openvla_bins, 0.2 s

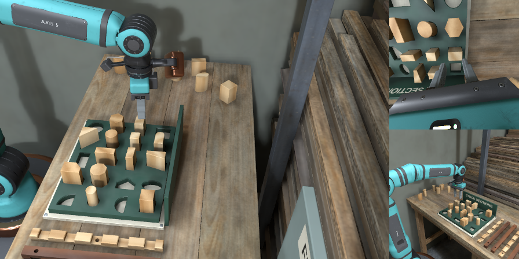R -146 -56 1074, -4 75 66, -11 -66 74, 38. Camera 791, 4 -75 -67

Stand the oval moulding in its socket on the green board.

148 110 152 127 120 119 88
